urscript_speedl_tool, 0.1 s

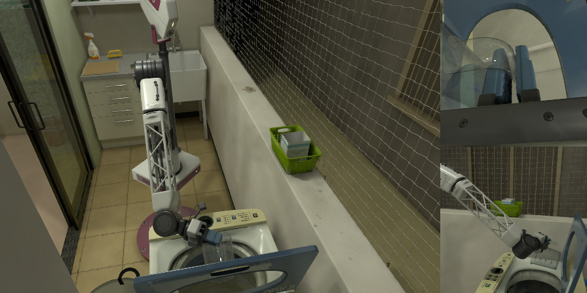R -17 882 685, 95 10 -31, 3 -97 -22, 9. Camera 1955, -1 58 82, 100 1 0

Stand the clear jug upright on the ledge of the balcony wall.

speedl(in_tool([0.067, 0.075, 0.012, 0.52, 0.00, 1.00]), a=5)
rq_move(237)
